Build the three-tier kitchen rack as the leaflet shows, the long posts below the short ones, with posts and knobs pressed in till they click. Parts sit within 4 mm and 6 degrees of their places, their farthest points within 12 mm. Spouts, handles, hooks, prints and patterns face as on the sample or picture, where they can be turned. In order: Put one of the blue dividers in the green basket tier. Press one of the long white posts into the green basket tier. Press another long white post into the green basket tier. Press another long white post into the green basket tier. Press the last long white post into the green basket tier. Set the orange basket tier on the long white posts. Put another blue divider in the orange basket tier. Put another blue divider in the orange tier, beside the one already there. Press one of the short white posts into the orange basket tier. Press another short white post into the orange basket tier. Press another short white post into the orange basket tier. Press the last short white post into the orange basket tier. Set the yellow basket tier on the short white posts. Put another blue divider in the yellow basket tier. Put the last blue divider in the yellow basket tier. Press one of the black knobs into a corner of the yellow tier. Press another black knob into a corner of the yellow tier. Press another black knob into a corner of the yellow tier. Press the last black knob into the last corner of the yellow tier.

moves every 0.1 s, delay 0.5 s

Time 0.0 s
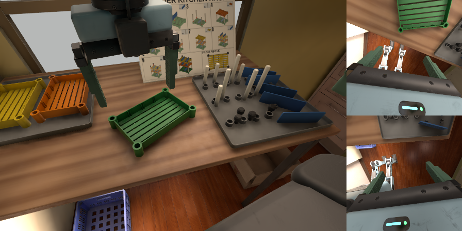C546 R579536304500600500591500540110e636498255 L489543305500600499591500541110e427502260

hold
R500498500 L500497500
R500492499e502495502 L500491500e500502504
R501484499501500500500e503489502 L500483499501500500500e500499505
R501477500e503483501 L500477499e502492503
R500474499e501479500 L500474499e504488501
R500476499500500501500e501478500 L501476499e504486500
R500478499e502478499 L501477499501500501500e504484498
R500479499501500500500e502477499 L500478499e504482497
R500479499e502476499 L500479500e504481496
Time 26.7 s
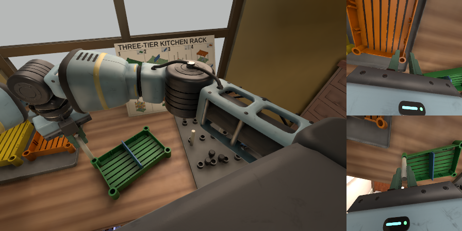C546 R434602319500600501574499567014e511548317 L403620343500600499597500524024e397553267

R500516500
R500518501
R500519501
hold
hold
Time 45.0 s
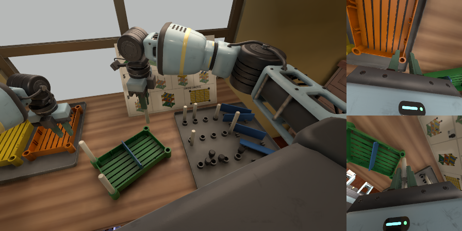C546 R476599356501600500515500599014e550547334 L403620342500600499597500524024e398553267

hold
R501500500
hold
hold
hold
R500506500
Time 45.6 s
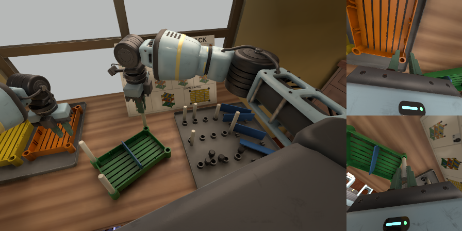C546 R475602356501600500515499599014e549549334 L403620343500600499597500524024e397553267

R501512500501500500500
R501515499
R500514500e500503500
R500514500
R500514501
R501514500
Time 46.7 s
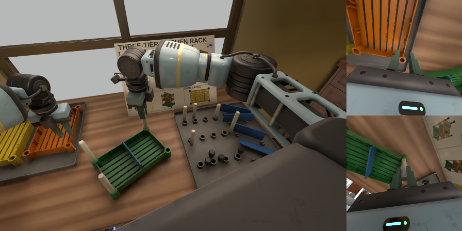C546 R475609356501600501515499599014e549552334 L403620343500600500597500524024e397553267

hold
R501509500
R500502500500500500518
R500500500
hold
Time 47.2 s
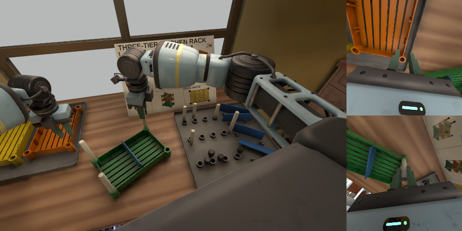C546 R475610357501600501515499599014e548552335 L403621343500600499597500524024e397554268

hold
R500498499
R500492500
R500482501
R500475500
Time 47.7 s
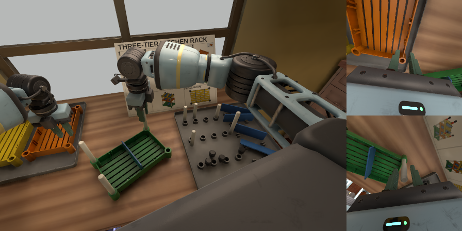C546 R475610355501600501515499599032e549552333 L403620342500600499597500524024e397553266

R502474499
R510479499
R521486500e521491503
R535492501e535494503
R546494501e545497501
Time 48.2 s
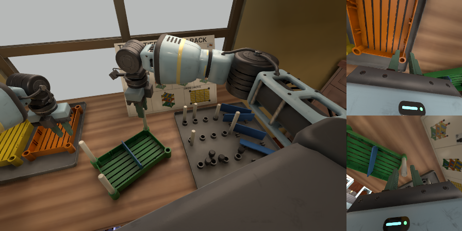C546 R475604356501600501515499599032e549550334 L403620342500600500597500524024e397553266

R552497500e550500499
R553499500e550501496
R553501500e549502492
R552499500e548500489
R552501499e546500486
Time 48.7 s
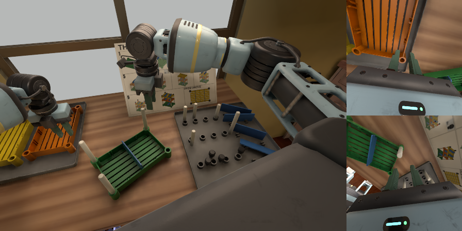C546 R486595356501600501515498599032e558545335 L403620342500600499597500524024e397553267

R552503499
R552501501
R552504500
R552504500
R552504500
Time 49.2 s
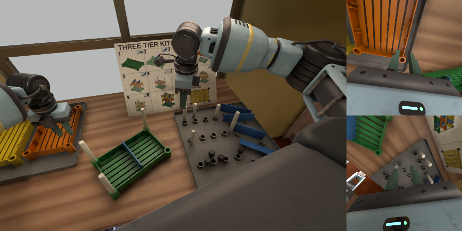C546 R515594356501600501515499599032e586545332 L403620343500600500597500524024e397553267

R551505500
R547506500
R537506500
R525505500
R512503500
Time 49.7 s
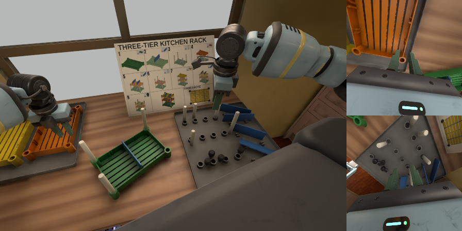C546 R544595356501600501515499599032e609546321 L403620343500600499597500524024e397553267

hold
hold
hold
hold
R500509500499500500500
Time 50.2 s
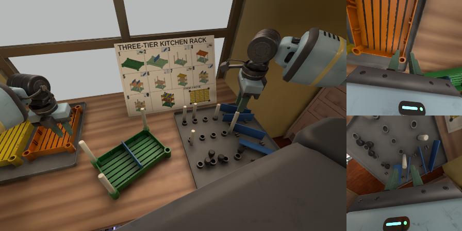C546 R564598356501600501515499599032e624547308 L403620343500600499597500524024e397553267

R499519500
R499525501
R500526501
R500525500
R500521500e499501501
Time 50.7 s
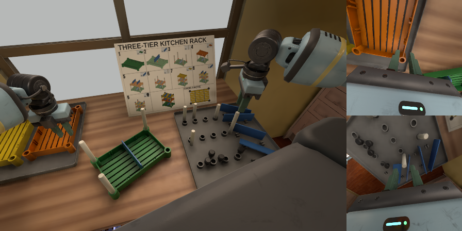C546 R564598356501600500515499599032e624547308 L403620343500600499597500524024e397553267

R500512500
hold
hold
R500500500500500500468
hold
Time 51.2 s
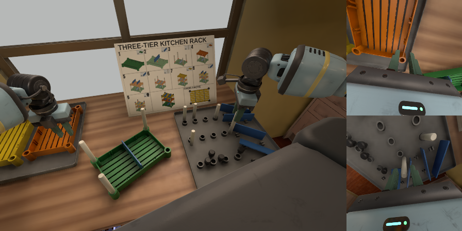C546 R564612356501600499515500599032e624550308 L403620343500600499597500524024e397553267

hold
hold
hold
hold
R500490500
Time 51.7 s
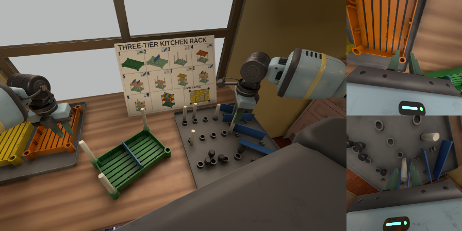C546 R564613356501600500515500599022e624549308 L403620343500600499597500524024e397553267

R500481499
R497478498
R491478496
R480473492
R469469488
R460470484
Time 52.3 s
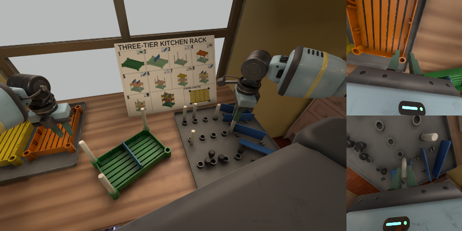C546 R564611356501600500515500599014e624549308 L403620343500600499597500524024e397553267

R455473482
R453477482e470491524
R451481481e467489524
R450486480
R449492480
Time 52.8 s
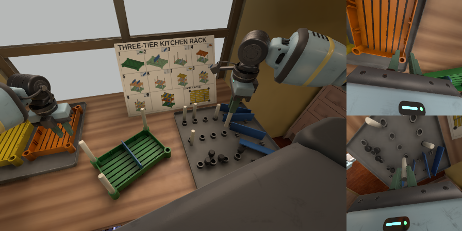C546 R551595351501600500515500599014e618546314 L403620343500600499597500524024e397553267

R451498481
R455504483
R465508487
R475511490
R475517491e478504506
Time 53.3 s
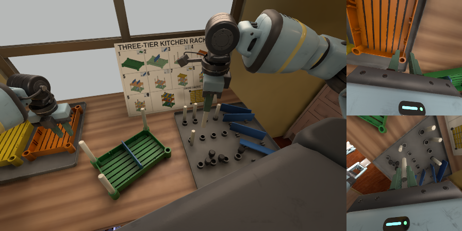C546 R527585341501600500515500599014e603542324 L403620342500600499597500524024e397553267

R472524490
R476527491
R484526494
R493517498
R499508500
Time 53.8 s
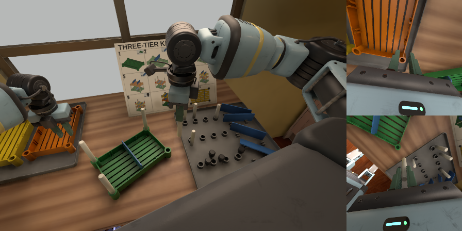C546 R507589333501600500515500599014e585543332 L403620342500600499597500524024e397553267

hold
hold
hold
R500500500
hold
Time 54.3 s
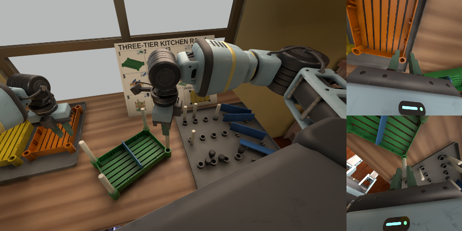C546 R498601330501600500515500599014e575548334 L403620342500600499597500524024e397553267

hold
R500506499501501500500
R499512499
R499514499
R500513500
R501514500
R501514500
R501514500
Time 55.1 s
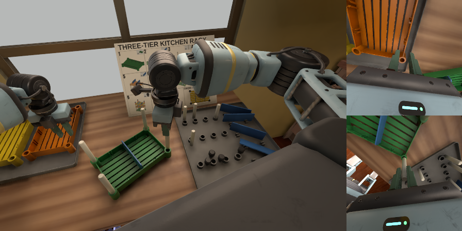C546 R498602330501600501516499599014e575549334 L403620342500600499597500524024e397553267

R501515500
R501516500
hold
hold
hold
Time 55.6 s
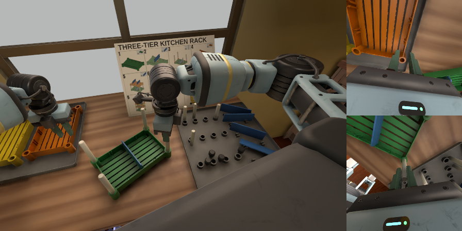C546 R498609330500600501516499599014e575553334 L403620343500600499597500524024e397553267

hold
R500509500 L500504503
R500502500 L500511504501500500500
R500500500 L500516503
L499516501
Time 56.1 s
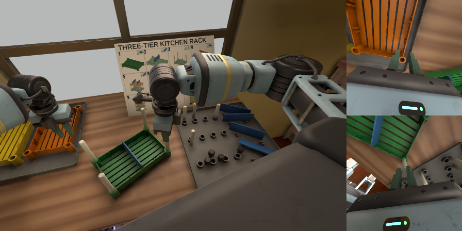C546 R498609331501600501516499599014e575553335 L403621343500600499597500524024e398554267

L500516500
L500515499
L500509500
L500503500
hold
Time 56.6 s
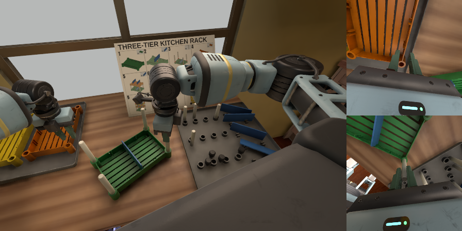C546 R498609329501600500516499599014e575553334 L403626343500600500597500524024e398556267

R500500500500500500518 L501501499500500500476
hold
L500501500
hold
hold
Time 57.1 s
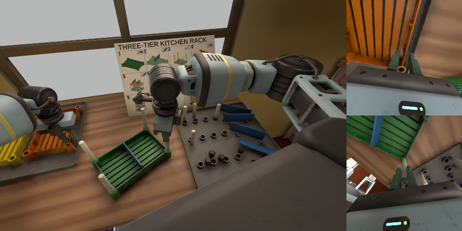C546 R498609330501600501516499599014e575553334 L403630343500600500597500524024e400559267

hold
R507500500502501499509 L500492500
R515500501504502497500e510494499 L500480500
R524499501506503496500e514492498 L502464500
R531501501507504495500e518494496 L505453497500502501500
R541502501509506493500 L510450493500506501500
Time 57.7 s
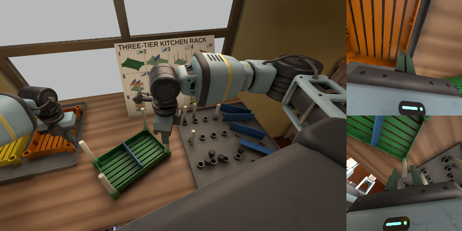C546 R498609330501600501516499599032e575553334 L403630343500600501597500524002e399559267

R550503502512508491500 L516452490501508500500
R554505502513508490500 L518464487500509500500
R554506502513508490500 L517472488500509501500
R554506503513509490500 L517479488500509501500
R555507503513509490500 L518481487500509500500
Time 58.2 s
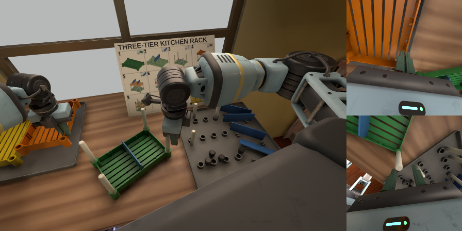C546 R507609330506599509520490598041e581550333 L404617342501600500597499523002e396551266

R555508502513508490500e528501485 L524480483500512500500
R554508501513508490500 L532479479501516500500
R554510501513508490500 L535481476501518500500
R554512501513508490500 L536484475500518500500
R549514501512508490500 L536489475500518501500
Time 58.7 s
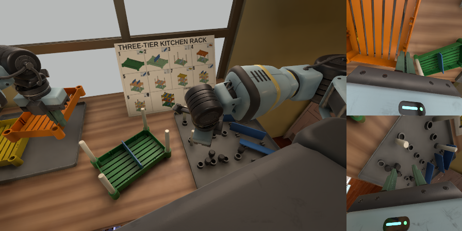C546 R536611332526592530530463588041e598550327 L413598336500600500600500506002e391541262

R542516501510507492500 L536491475500518501500
R529516500507504494500 L536494475500518500500
R518514500504503497500 L536496475500518500500
R508509500 L536498475501518500500
R503505500501500499500 L536499475501518500500e507496506
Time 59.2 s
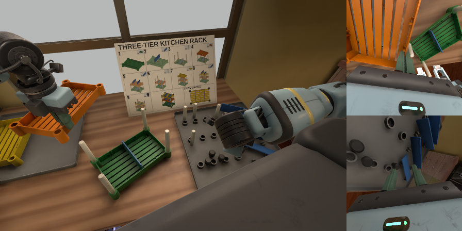C546 R565616332547576545533438571041e614553317 L430588324501600500597499477002e388536258

L534501475500517500500e509497507
R500501500500500500500 L532503477500516500500e510499508
L525507484500512499500e508502507
L516510490500508499500
L507508495501504500500
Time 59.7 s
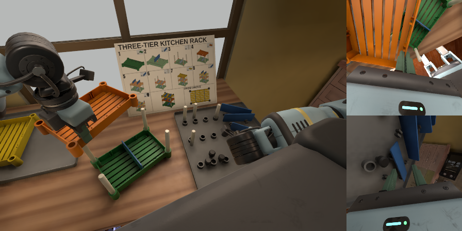C546 R580623332557566549532427561041e619556312 L449585310500600500584500446002e390535260

L502504498
hold
L500500501
hold
hold
